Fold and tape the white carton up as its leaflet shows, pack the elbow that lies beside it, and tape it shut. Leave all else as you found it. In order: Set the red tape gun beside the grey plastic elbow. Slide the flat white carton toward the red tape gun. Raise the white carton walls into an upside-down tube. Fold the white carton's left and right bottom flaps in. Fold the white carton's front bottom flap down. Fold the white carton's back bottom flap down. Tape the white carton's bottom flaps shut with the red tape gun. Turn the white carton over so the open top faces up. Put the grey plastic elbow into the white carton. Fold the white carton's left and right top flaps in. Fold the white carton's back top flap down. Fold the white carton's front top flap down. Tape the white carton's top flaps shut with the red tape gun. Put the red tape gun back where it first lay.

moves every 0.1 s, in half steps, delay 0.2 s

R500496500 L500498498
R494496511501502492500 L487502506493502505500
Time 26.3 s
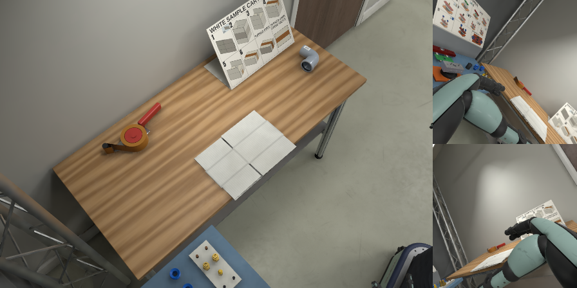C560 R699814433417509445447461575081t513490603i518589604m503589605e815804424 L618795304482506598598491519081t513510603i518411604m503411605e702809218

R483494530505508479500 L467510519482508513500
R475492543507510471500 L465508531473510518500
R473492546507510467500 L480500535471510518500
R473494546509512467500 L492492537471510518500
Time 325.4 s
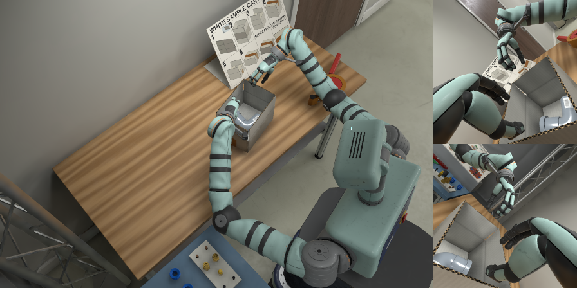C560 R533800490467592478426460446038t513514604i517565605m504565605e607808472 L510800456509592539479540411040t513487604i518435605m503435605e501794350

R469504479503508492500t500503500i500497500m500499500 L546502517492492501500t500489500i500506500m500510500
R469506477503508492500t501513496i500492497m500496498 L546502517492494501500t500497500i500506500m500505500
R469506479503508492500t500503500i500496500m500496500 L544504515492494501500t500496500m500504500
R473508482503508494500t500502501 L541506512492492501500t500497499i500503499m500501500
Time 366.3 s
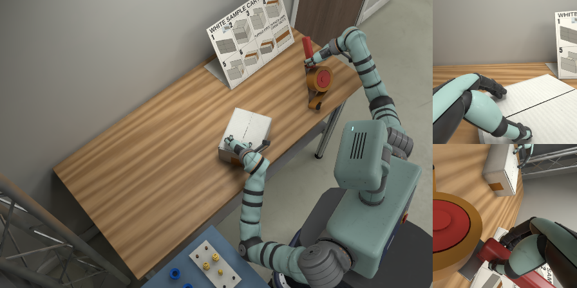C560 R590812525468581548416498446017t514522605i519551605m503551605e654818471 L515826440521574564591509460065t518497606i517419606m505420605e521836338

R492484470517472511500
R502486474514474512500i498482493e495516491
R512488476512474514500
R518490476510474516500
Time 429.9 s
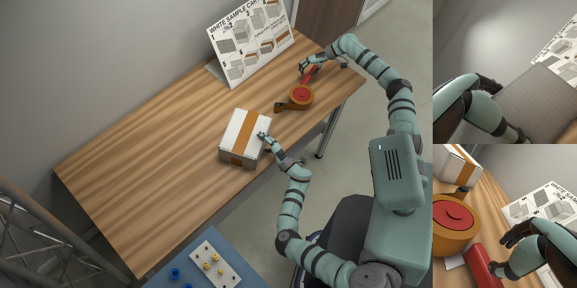C560 R592835530477596488403478510035t513519604i517565605m503568605e666799476 L538838445439545565531589467078t513506605i518415605m503415605e551822339

R499488492488532488500
R499488492487532490500 Li500511501
R501488492487532490500e508446501
R501488492486532488500
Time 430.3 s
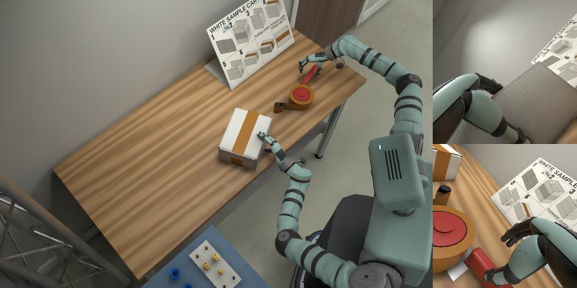C560 R592833528482597484408489536052t513507605i518571605m503572605e671791475 L538838445439545565531589467078t513506605i518416606m504415605e551822339

R499490492489524490500
Lm500510501
hold
Li499511502
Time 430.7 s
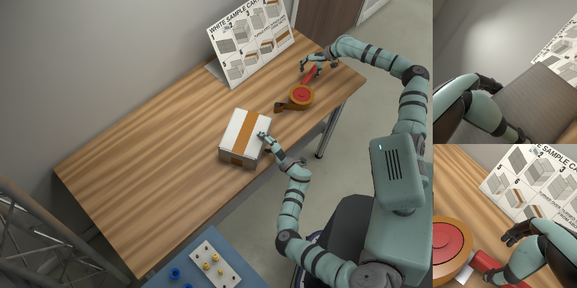C560 R592831527485597479418500557052t513507605i518572605m503572605e672780475 L538838445439545565531589467078t513506605i518416605m504415605e552822339

hold
Li500511503
R500506498
R494540497
R488570496 Li500512502
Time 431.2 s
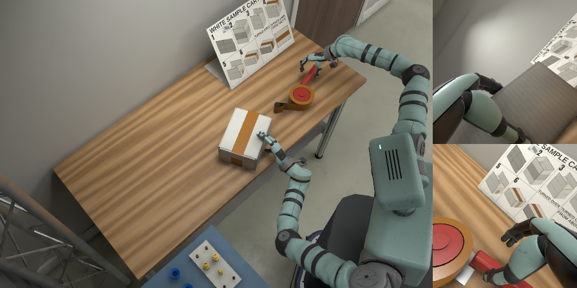C560 R592831527485597479418500557052t513507605i518572605m503572605e672779475 L538838445439545565531589467078t513506605i518415605m503415605e552822339

R490568496
R499546496
R503520496
R500504498
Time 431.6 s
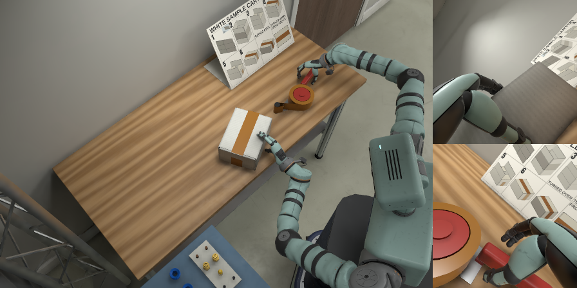C560 R590843526485597478418500557052t513507605i518572605m503572605e670787476 L538838445439545565531589467078t513506605i518415605m503415605e552822339

hold
Rt500504500i500497500m500497500
Rt500505500i500496500m500495500
Rt500505500i500495500
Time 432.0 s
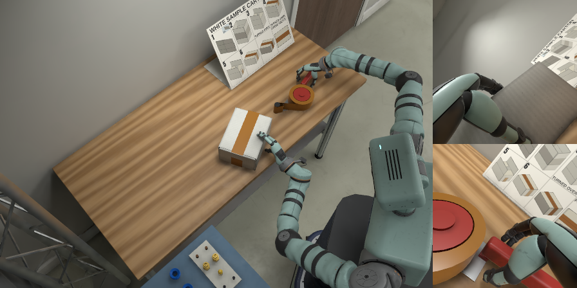C560 R590846526485597479418500557052t513507605i518572605m503572605e670789476 L538838445439545565531589467078t513506605i518415605m504415605e552822339

Rt500505500i500495500m500495500
Rt500504500i500495500m500495500
Rt500504500i500495500m500495500
Rt500504500i500495500m500495500 Li499511502
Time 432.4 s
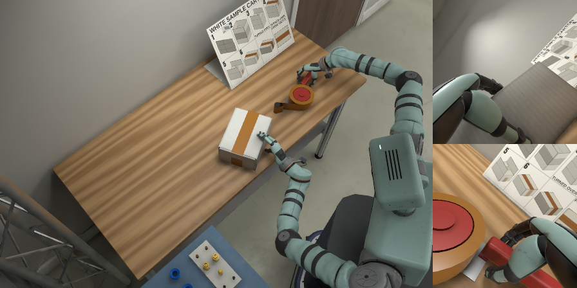C560 R590846526485597479418500557042t513512605i517566605m503566605e670789476 L538838445439545565531589467078t513506605i518415605m504415605e552822339

Rt500504500i500494500m500496500
Rt499504500i500494500m500495500
Rt499504500i500494500m500496500
Rt500504500i500494500m500496500
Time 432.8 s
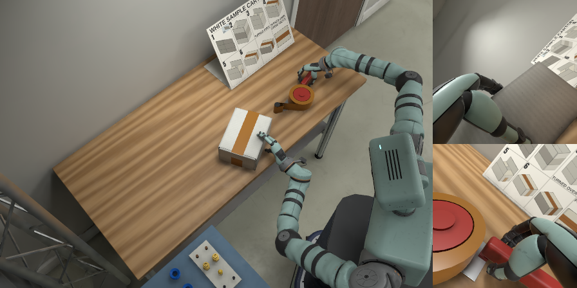C560 R590846526485597479418500557031t513517605i517560606m503560605e670789476 L538838445439545565531589467078t513506605i517415605m503415605e552822339

Rt500505500i500499500m500495500 Lm500510500
Rt500505500
Rt500501500m500495500
Rt500506498i500494498m500498499
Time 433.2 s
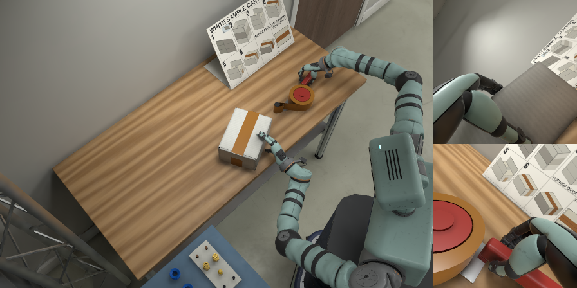C560 R590846526485597479418500557021t513521605i517555606m503555605e670789476 L538838445439545565531589467078t513506605i517415605m503415605e552822339

Rt501516495i500487496m500495498
Rt503525490i499482494m500492496
Rt503526490i499483494 Li500512502
Rt503526490i499483494m501491497 Li501512501
Rm501491496 Lm500510501
hold
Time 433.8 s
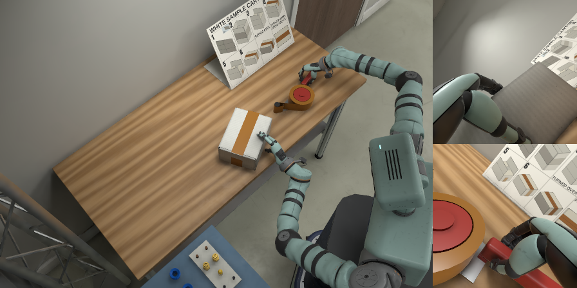C560 R590846526485597479418500557017t513524604i517553605m503553605e670789476 L538838445439545565531589467078t513506605i517415605m503415605e552822339

Ri500483493 Li500511502
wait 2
R500494498502500498500
R499480494509500495500
R497464491516500490500
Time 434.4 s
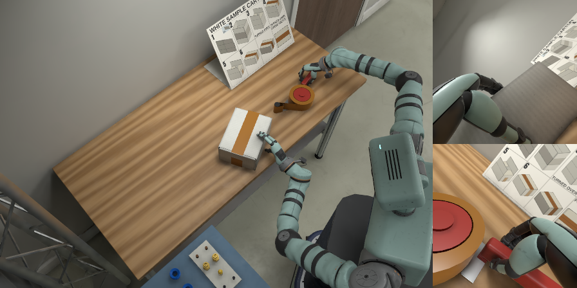C560 R590846526485597479418500557016t513524604i518552605m504553605e670789476 L538838445439545565531589467078t513506605i518415605m503415605e552822339

R496458489518500487500 Li500512503
R492458489516498486500 Lm501510501
R481462493516490488500
R470466499516482490500
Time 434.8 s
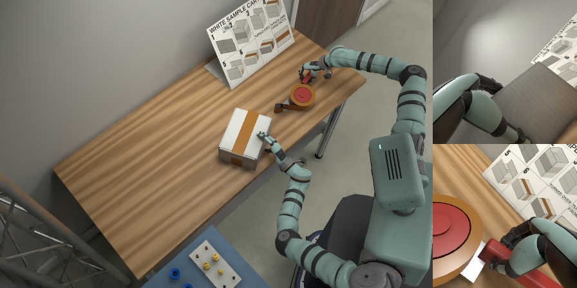C560 R590841525491599489418499557017t513523605i518552605m504552604e670779476 L538838445439545565531589467078t513506605i518415605m503415605e552822339

R465468505515478492500
R465468505515476492500 Li499512502
R467470505515476492500
R467470505515476492500
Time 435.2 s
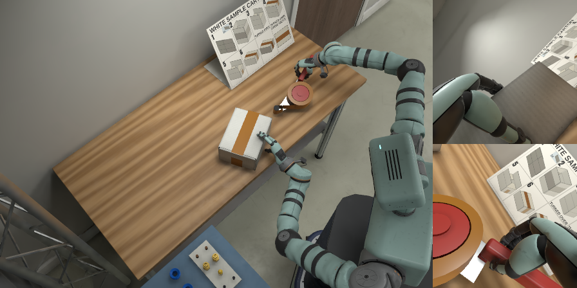C560 R584834526499600501412499547017t513523605i518552605m504552604e665774477 L538838445439545565531589467078t513506605i518415606m504415605e552822339

R465470505515476492500
R465470503515478492500t503528489m500493497 Lm500511500
R466470495517476497500 Li500512501
R468472487518472499500
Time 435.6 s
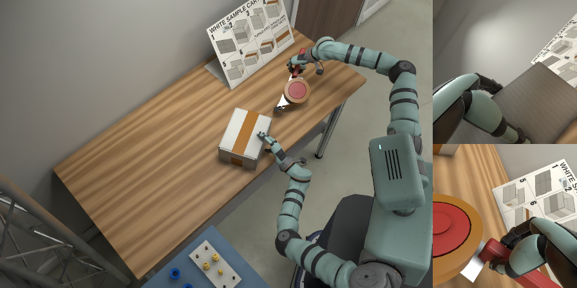C560 R576828528504599513405499530017t513523605i518552605m504552604e659778479 L538838445439545565531589467078t513506605i517415606m504415605e552822339

R466472483520470499500 Lm500510500
R466472483520472499500 Li500511502
R466472483518472499500
R466474483518470499500
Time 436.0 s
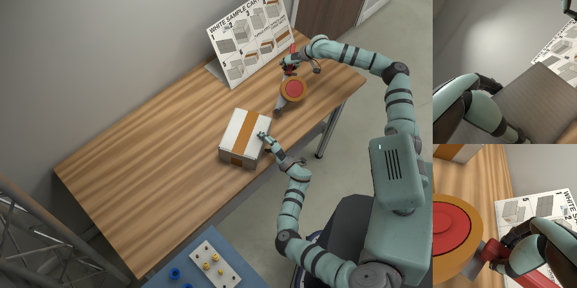C560 R568823527501596527400498510017t513523605i518552605m503552604e655781480 L538838445438545565531589467078t513506605i518416605m503416605e552822339

R464474484520470499500
R466474483520472499500
R475476476518472503500
R484478471517470507500
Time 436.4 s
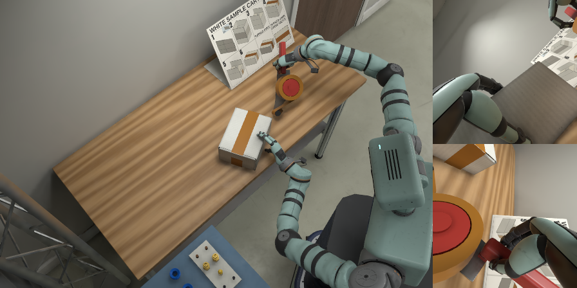C560 R560817524494591541401499487017t513523605i518552605m503552604e651783481 L538838445439545565531589467078t513506605i518415605m503415605e552822339

R486480472517468509500 Lm500510501
R486484472515468506500
R486484472515470506500
R487482470517470507500 Li500512503
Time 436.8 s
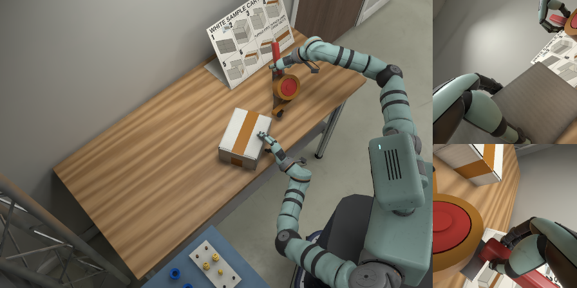C560 R555813519479584550407498464017t514523605i518552605m503552604e652785480 L538838445439545565531589467078t513506605i518415605m503415605e552822339

R487484470517468507500
R488484470515468508500
R500486474515472510500
R510490475514474512500
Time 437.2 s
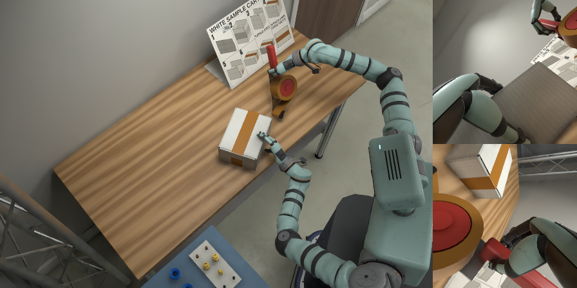C560 R551810513462576553418499443017t514523605i518552605m503552604e653789480 L538838445439545565531589467078t513506605i518415606m503415605e552822339

R516490474514474514500 Li500512502
R516490474514472516500 Lm501510501
R516490476512472516500m500495499
R516492476512474514500
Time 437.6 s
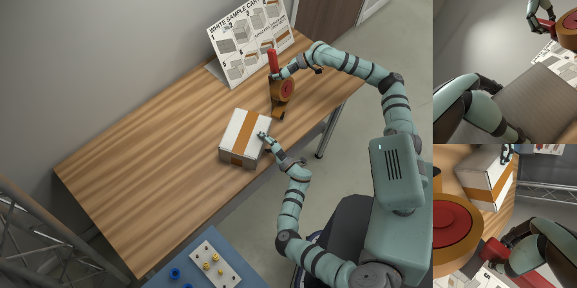C560 R552807507444565551432499427016t515523605i518552605m503551604e657795479 L538838445439545565531589467078t513506605i518415606m503415605e552822339

R516492476514474514500t499528488
R516488476514474516500 Li500512501
R521478479513480520500
R527468482512486526500
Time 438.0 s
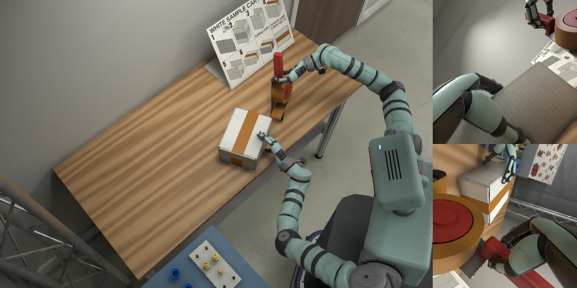C560 R555806502427553543449499414016t516524605i518553605m503551605e660804476 L538838445439545565531589468078t513506605i518415606m504415605e552822339

R525466486514488528500t498526489m501493497
R514468490512490526500 Li499511502
R493470495505494517500 Lm500510500
R474474500499498508500
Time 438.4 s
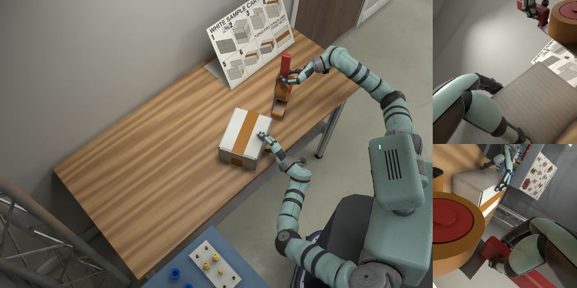C560 R560800498414533538460500408016t515524604i518553605m503552605e663813471 L538838445438545565531589467078t513506605i518416605m504415605e552822339

R461480504495500503500
R455482503496500501500e461484516
R451482504496500501500e457484516
R451482504496500501500e453488513 Li500512503
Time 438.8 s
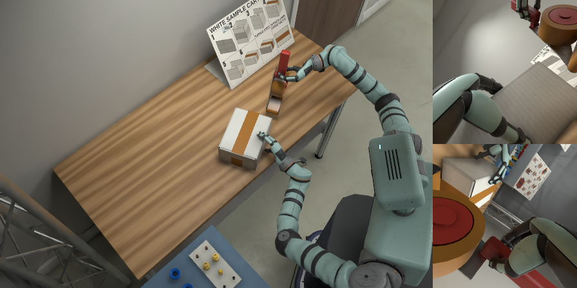C560 R555795498410526535463497407016t515524604i518553605m504553605e657815472 L538838445439545565531589467078t513506605i517415605m504415605e552822339

R451482504493500503500e452488511
R455482505 Lm500511501
R473488502
R492494499 Li500512502
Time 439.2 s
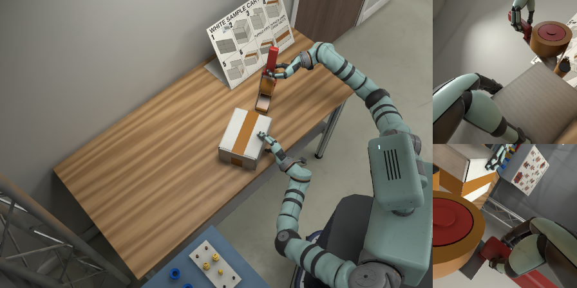C560 R544792500409526534463493407016t514524604i518553605m504553605e647812475 L538838445439545565531589467078t513506605i518415605m503415605e551822339

R500496498498502500500
hold
hold
R495498483498500502500t498525489
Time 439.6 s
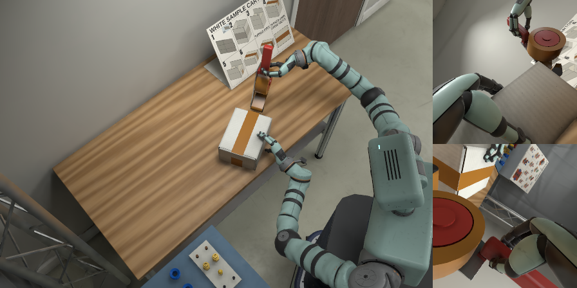C560 R540791500410526534463491408016t514524604i518553605m504553605e644811475 L538838445439545565531589467078t513506605i518416606m503415605e551822339

R489502466495500503500
R486504459493500505500
R486502461491500505500
R487500466493498503500 Li500512501
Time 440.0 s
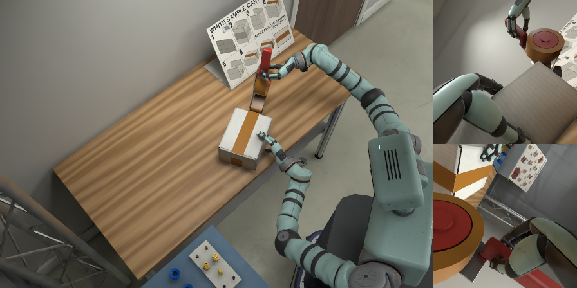C560 R539792497409526534463489408016t513524604i518553605m504553605e644812475 L538838445439545565531589467078t513506605i518416606m503415605e551822339

R489498468496498501500
R488496470496500501500
R489496468496500501500
R489496468496498501500t504525490m500490495 Li500511502
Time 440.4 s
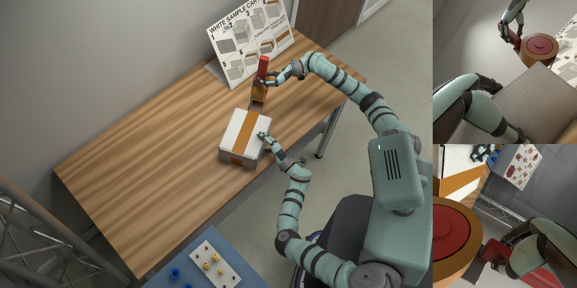C560 R536793489409525532463483409016t511524604i518552605m504554605e644815473 L538838445439545565531589467078t513506605i518416605m503415605e551822339

R490496470495498503500
R495496481 Lm501510500
Rt508525490i498485494m499488495
hold
